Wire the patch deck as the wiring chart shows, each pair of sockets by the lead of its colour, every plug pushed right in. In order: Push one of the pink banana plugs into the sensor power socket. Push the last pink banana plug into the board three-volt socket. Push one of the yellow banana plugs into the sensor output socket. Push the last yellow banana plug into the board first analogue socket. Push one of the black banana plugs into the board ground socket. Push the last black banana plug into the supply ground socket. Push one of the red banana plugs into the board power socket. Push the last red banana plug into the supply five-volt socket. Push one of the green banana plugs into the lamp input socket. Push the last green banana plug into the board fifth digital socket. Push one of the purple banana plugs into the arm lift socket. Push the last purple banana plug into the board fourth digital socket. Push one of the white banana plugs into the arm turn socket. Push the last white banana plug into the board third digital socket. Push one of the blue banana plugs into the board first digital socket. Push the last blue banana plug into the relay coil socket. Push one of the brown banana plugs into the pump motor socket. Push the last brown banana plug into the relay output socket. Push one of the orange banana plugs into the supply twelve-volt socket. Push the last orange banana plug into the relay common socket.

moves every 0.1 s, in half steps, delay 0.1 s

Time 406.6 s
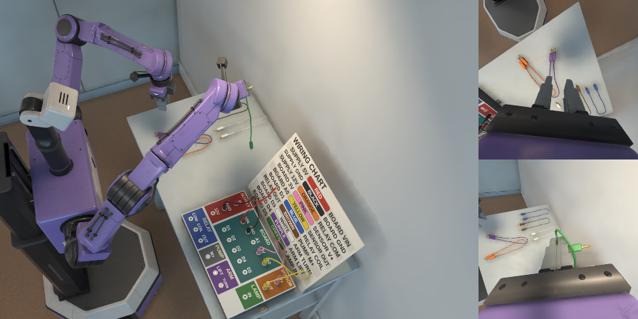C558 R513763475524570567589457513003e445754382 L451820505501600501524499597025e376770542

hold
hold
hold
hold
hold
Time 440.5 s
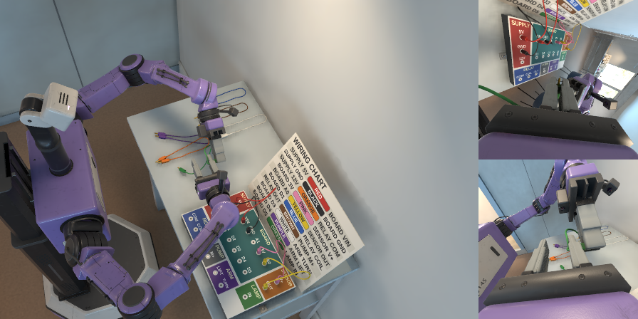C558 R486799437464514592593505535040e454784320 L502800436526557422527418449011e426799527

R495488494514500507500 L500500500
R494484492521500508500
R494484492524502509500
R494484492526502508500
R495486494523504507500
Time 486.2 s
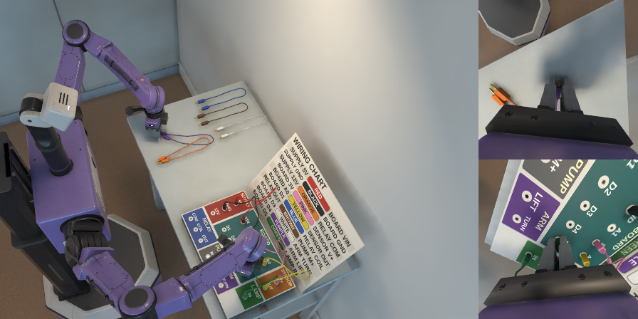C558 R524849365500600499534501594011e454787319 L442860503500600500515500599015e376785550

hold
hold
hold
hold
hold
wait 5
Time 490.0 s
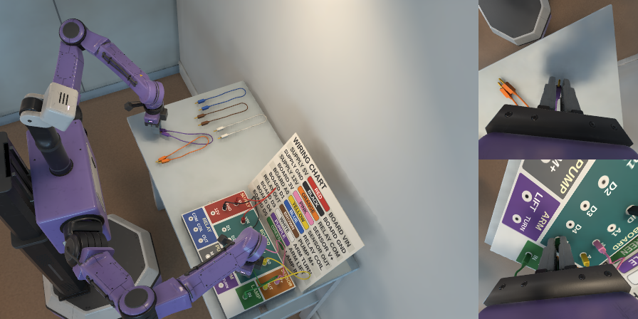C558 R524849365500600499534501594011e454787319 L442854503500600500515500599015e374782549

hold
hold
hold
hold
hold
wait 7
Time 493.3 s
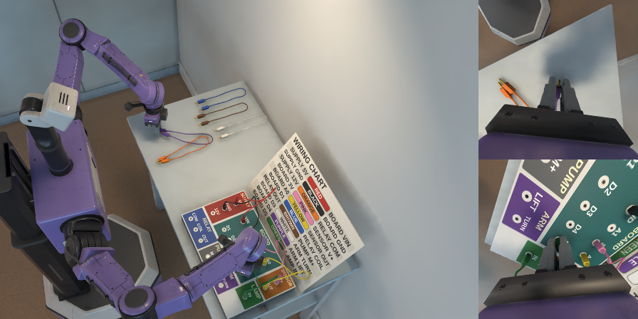C558 R524849365500600499534501594011e454787319 L442854503500600500515500599015e374782550

hold
hold
hold
hold
hold
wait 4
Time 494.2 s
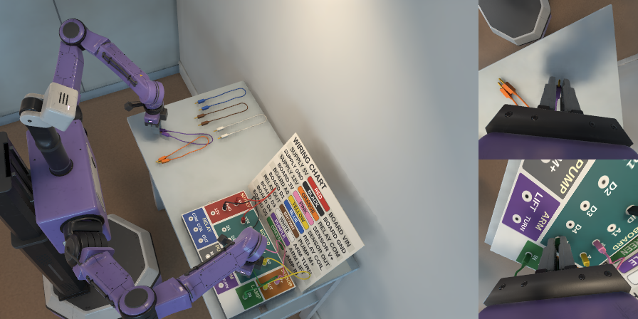C558 R524849365500600499534501594011e454787319 L442854503500600500515500599015e374782550

hold
hold
hold
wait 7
L500506500
L500514500e503514507
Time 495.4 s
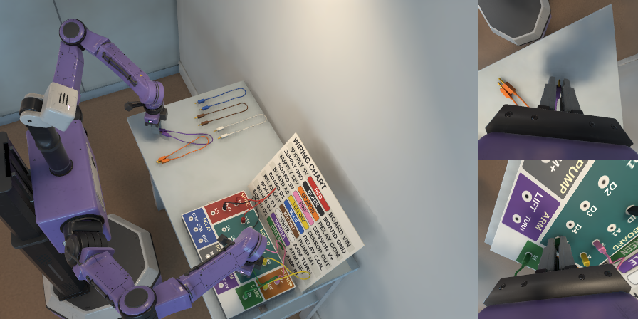C558 R524849365500600499534501594011e454787319 L442854503500600500515500599015e374782550

L500526500e506516508
L500534500
L500532500
L500524500500500500514
L500512500499500498505
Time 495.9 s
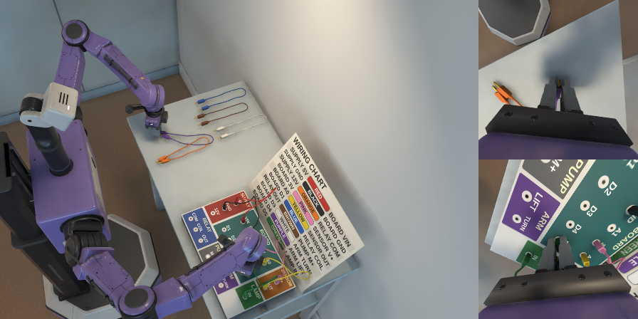C558 R524849365500600499534501594011e454787319 L442859503500600500515500599015e376785550

hold
hold
L498500501500500500500
L494500501
L487500502
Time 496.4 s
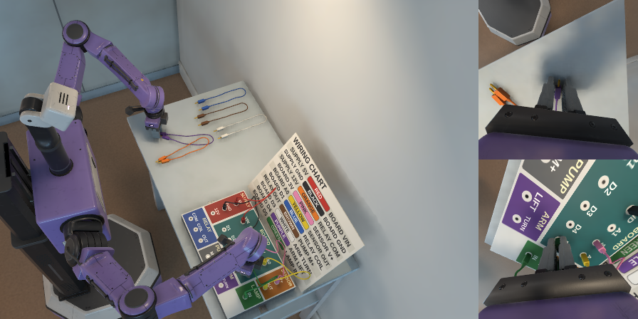C558 R524849365500600499534501594011e454787319 L442860503500600500515500599020e376785551

L482502504
L480502505
hold
hold
hold
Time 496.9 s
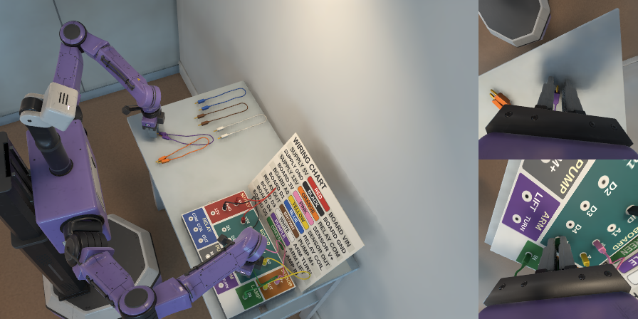C558 R524849365500600499534501594011e454787319 L438861503500600500515500599020e373787552

hold
L500500500500500500480
hold
hold
hold
L499500503
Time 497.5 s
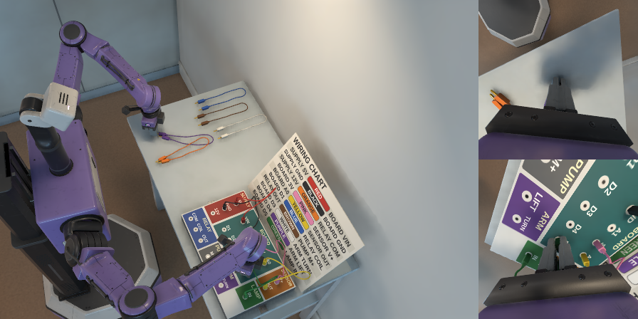C558 R524849365500600499534501594011e454787319 L438861503500600500515500599002e372787552

L497498508
L494498516
L492498526
L491500528
L492500526
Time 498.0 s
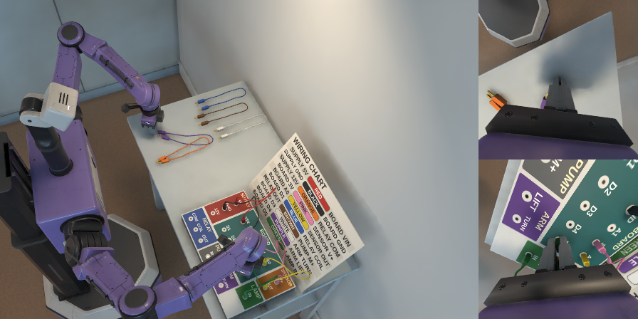C558 R524849365500600499534501594011e454787319 L438861506500600500515500599002e370789553

L493500519
hold
L498498505500500500516
hold
hold
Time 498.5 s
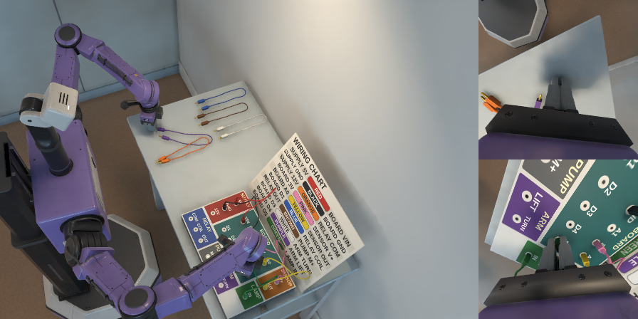C558 R524849365500600499534501594011e454787319 L437861509500600500515500599018e367792554

hold
L504500500
L510500498
L516500497
L520500495
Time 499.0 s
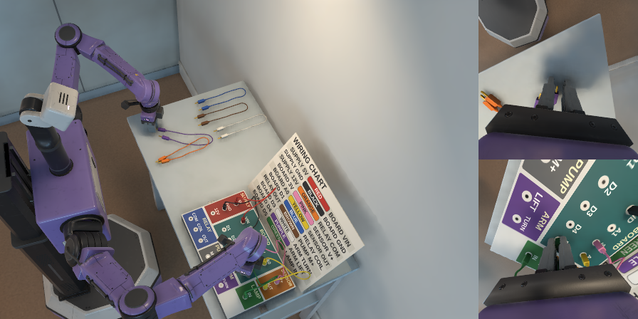C558 R524849365500600499534501594011e454787319 L437860509500600500515500599018e367792554

L518500496
hold
hold
hold
hold
L500500500500500500482
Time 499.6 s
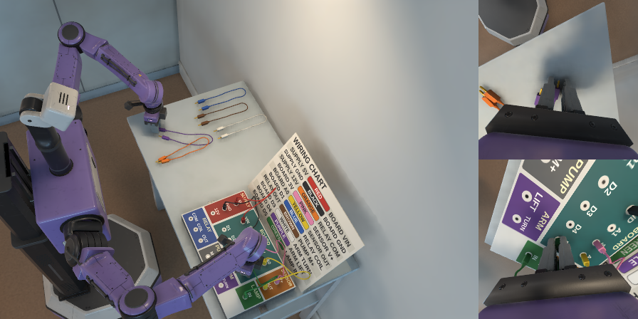C558 R524849365500600499534501594011e454787319 L440860508500600500515500599018e370789553

hold
hold
hold
L500496500
L500488500
L500478500
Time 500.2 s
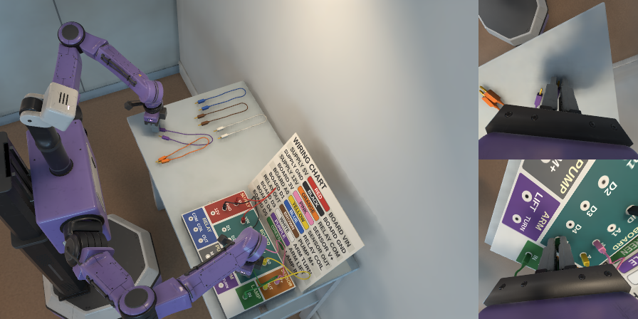C558 R524849365500600499534501594011e454787319 L440860508500600500515500599010e370789552

L501466502
L501466502
L500474500
L500484500
hold
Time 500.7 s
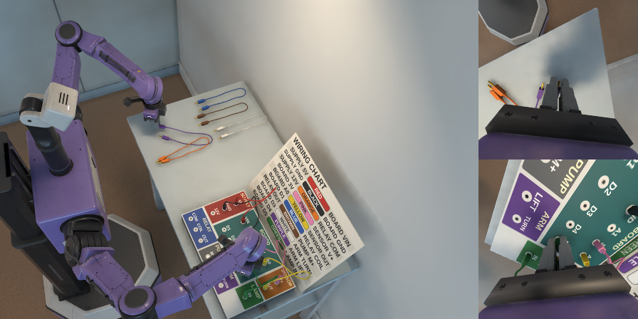C558 R524849365500600499534501594011e454787319 L440855508500600500515500599010e369787552

hold
hold
hold
R500500500500500500515 L500484500e498500501
R500496500500500500512 L500462500e495494498
R500484500 L500420500500502500500e490494498
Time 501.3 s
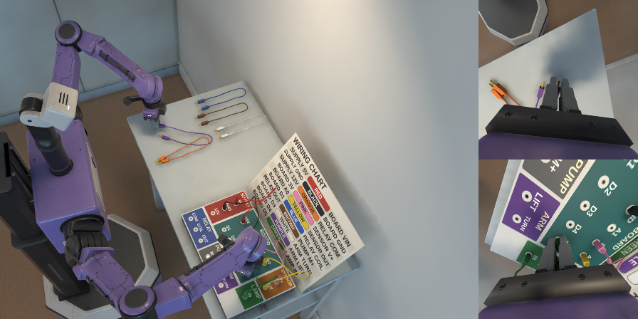C558 R524849365500600499534501594024e454787319 L440852508500600500515500599010e369787552

R500464500 L500382500497506499500e489494496
R500426500 L504348500489518496500e488496497
R500394500 L511334504479532492500e491502500
R500378500 L522346509468550484500e495510504
R498386501e492460519 L535370517460564477500e499520507
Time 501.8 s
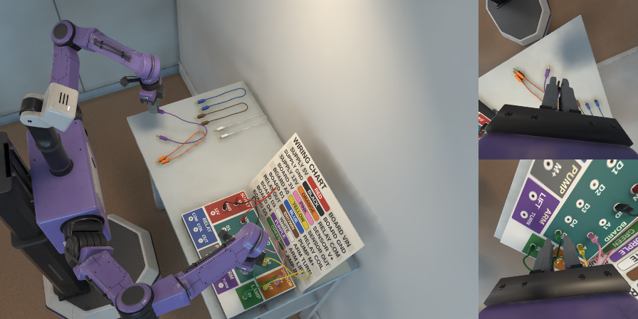C558 R524838365501600499534500594023e453784320 L441828509503600493525506597010e367786551

R500416500e494472516 L545412525455572470500
R500450500 L553444528453574462500
L557460531454574455500
R500492500 L557456533456572450500
R500498500 L554436534460568444500
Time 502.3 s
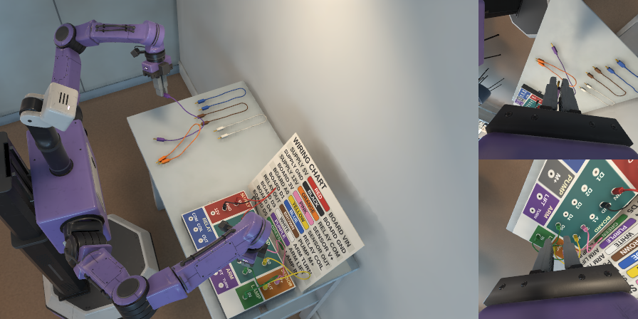C558 R524824365501600499534500594023e452778323 L450812513513591460570520568010e367792553

L550412532464562442500
L543390526469550448500
L534374520477536460500
L521368512485522474500
L511366504
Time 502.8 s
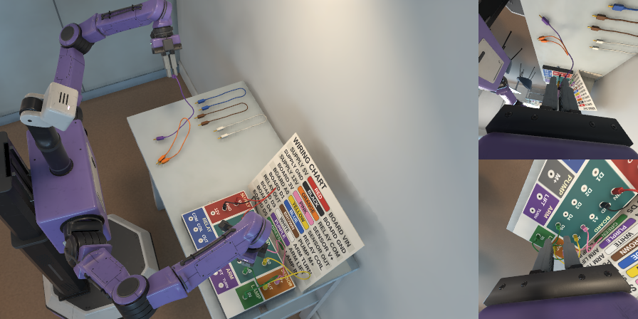C558 R524824365501600499534501594023e452778323 L460791519521572434594502533010e373789552

L503366492
L498366481
L495368462
L494368445
L489368421e537432447
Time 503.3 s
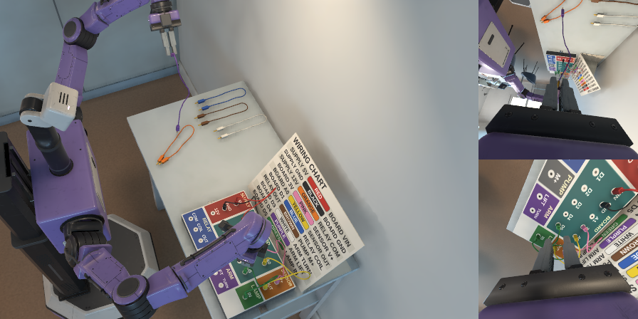C558 R524824365500600499534501594023e452778323 L460767516522571433595500532010e379778547

L487368402e538432440
L486370385
L484374377
L485386383
L486404396
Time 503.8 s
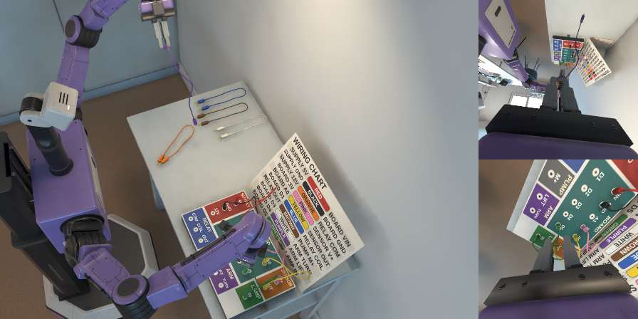C558 R524824365500600499534501594023e452778323 L457741497522571433595500532010e386764534

L490432418
L492456442
L496478464
L498490481
hold
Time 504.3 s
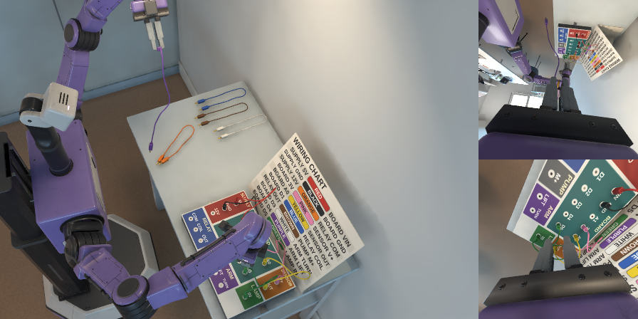C558 R524824365500600499534501594023e452778323 L455729483522571433595500532010e390756522

hold
hold
hold
hold
hold
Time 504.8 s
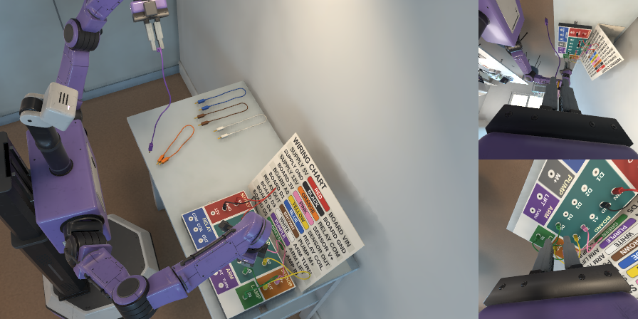C558 R524824365500600499534501594023e452778323 L455729482522571433595500532010e390755521

hold
hold
hold
hold
hold
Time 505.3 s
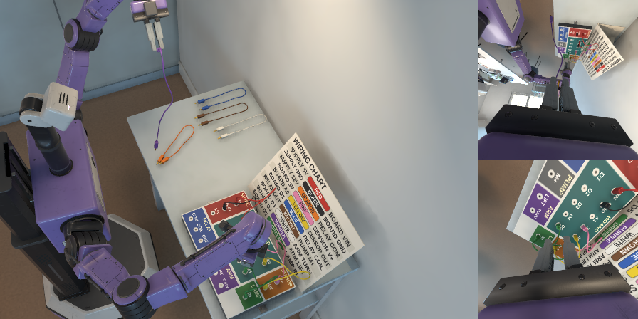C558 R524824365500600499534501594023e452778323 L455729482522571433595500532010e390755521

hold
hold
hold
hold
hold
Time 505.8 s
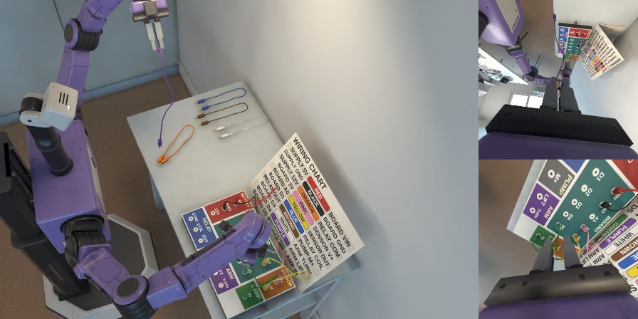C558 R524824365500600499534501594023e452778323 L455729482522571433595500532010e390755521

hold
hold
hold
hold
hold
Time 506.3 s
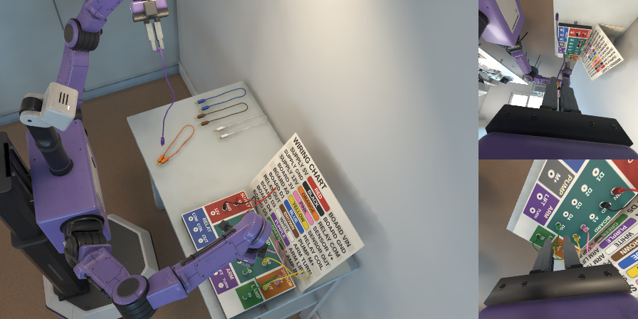C558 R524824365500600499534501594023e452778323 L455729482522571433595500532010e390755521

hold
hold
hold
hold
hold
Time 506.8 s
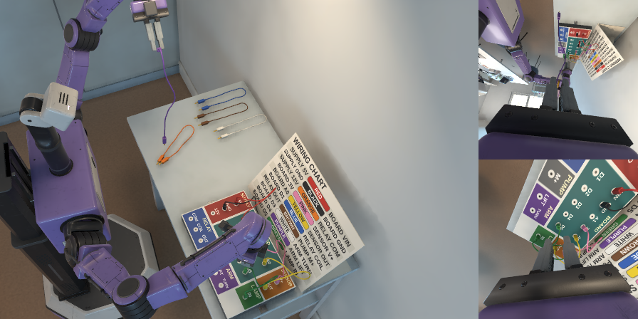C558 R524824365500600499534501594023e452778323 L455729482522571433595500532010e390755521

hold
hold
hold
hold
hold
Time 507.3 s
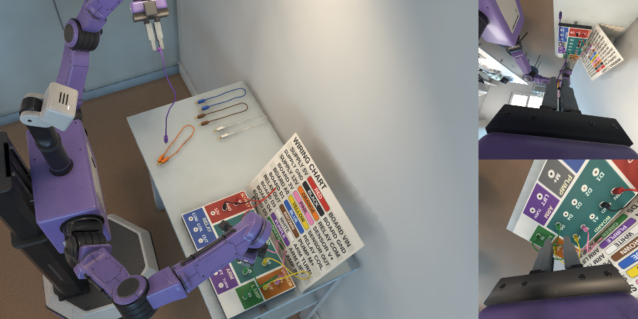C558 R524824365500600499534501594023e452778323 L455729482522571433595500532010e390755521

hold
hold
hold
hold
hold
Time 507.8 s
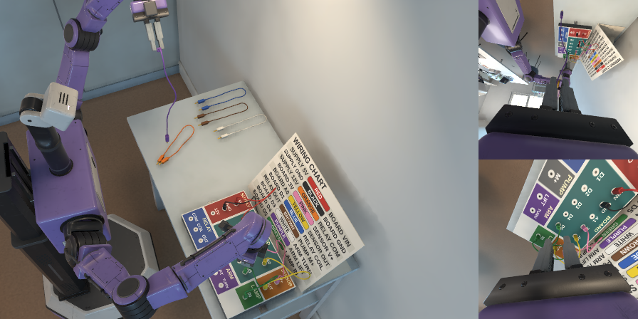C558 R524824365500600499534501594023e452778323 L455729482522571433595500532010e390755521

hold
hold
hold
hold
hold
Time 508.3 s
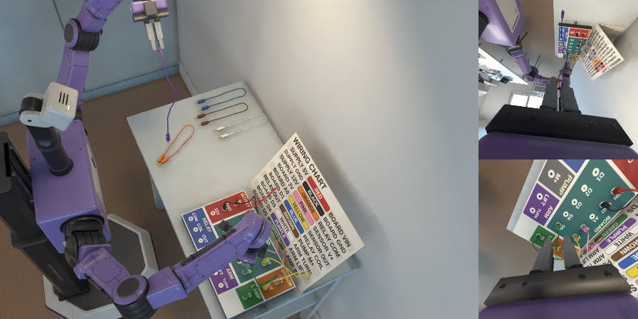C558 R524824365500600499534501594023e452778323 L455729482522571433595500532010e390755521

hold
hold
hold
hold
hold
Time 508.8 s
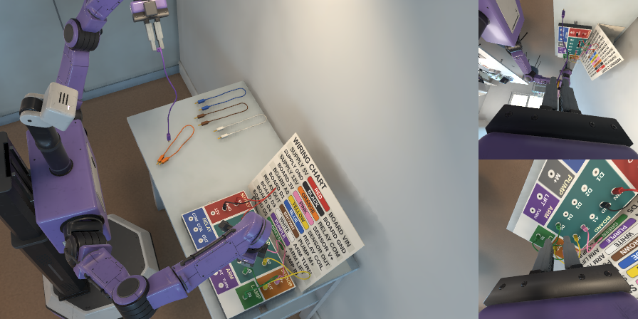C558 R524824365500600499534501594023e452778323 L455729482522571433595500532010e390755521

hold
hold
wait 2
L501506502
L506518504
L512544507
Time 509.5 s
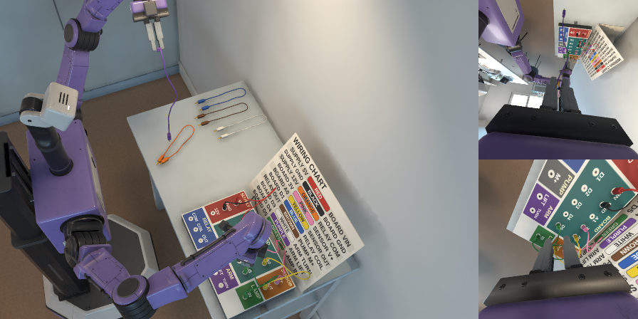C558 R524824365500600499534501594023e452778323 L455729482522571433595500532010e390756522

L519570508
L527598514
L532618516e479554572
L535632512e482560570
L536638501
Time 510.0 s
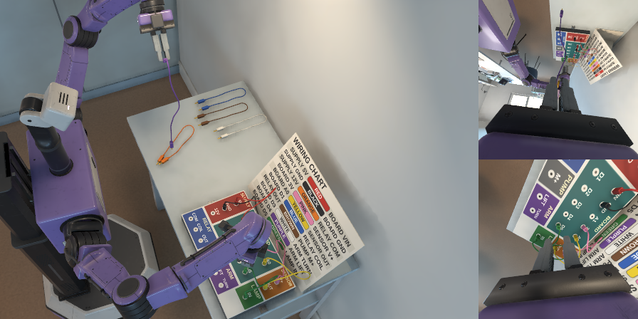C558 R524824365500600499534501594023e452778323 L459743484522571433595500532010e386761531

L537638476
L538636449
L539636418
R496500502500502500500 L540638397
R488496517506508504500 L541638381e539516499
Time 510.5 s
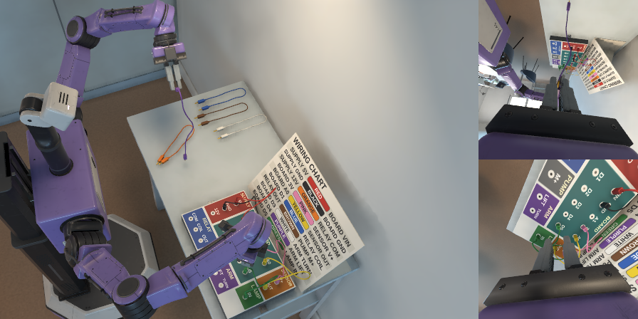C558 R524824365500600499534501594023e452778323 L467771478522571433595500532010e385771540

R475492536514518507500 L540638375e551512491
R451482570528534513500 L540636373
R430476599540550519500e480494485 L540632373
R410468624549560528500e476496482 L540618373
R401462637552566535500e477500480 L542600374
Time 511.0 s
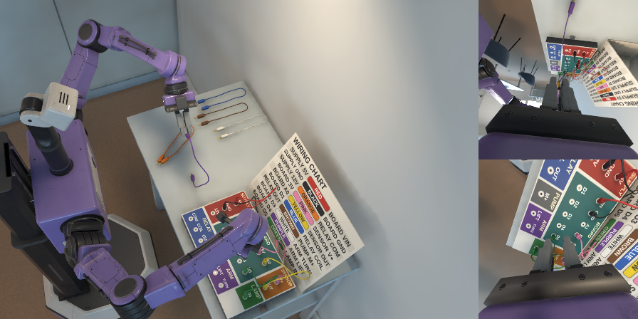C558 R518822374496599511548492588023e450777322 L475798454522571433595501531010e395773538

R397460643554568543500e481508478 L542582374
R396458646553568550500e488520475 L542572378
R400458640550564554500e493524477 L536568393
R407458630545556554500e495522480 L529566411
R423466605537544546500 L520550440
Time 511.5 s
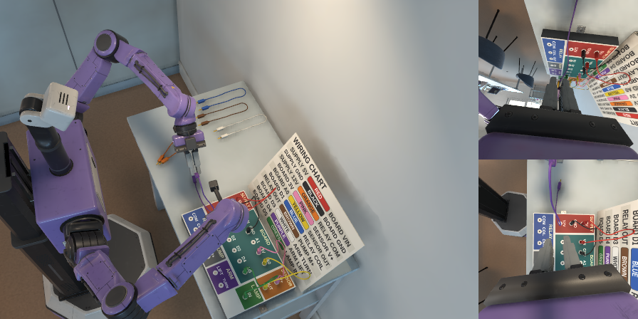C558 R499815401484586548584486552023e446778318 L483816430522571433595500531010e411772526

R442474578528530536500 L512534465
R467484547517518523500
R484490523
hold
hold
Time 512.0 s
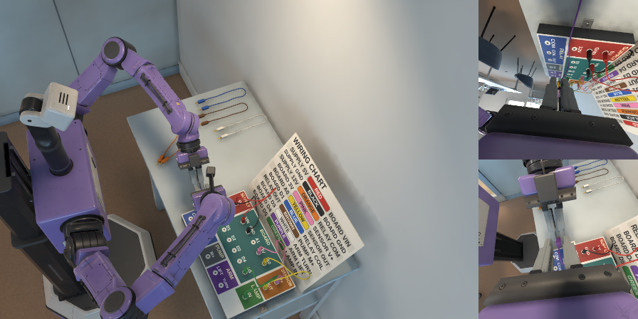C558 R488810417478572566595500531023e446780316 L486823422522571433595500532010e417773520

hold
hold
R498510501
R497520504
R494540507
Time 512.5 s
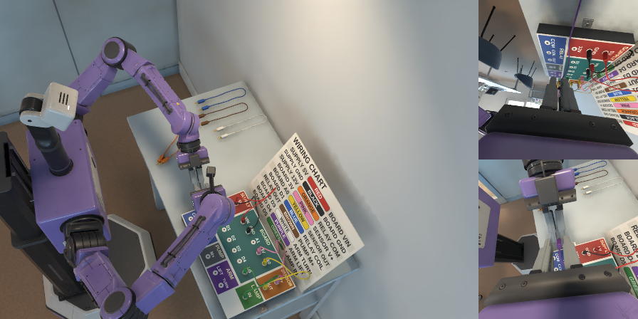C558 R488810417478571567595500531023e446780316 L486823422522571433595500532010e417773520

R493550512
R493548514
R495538513
R495520509
R498510505500500500478
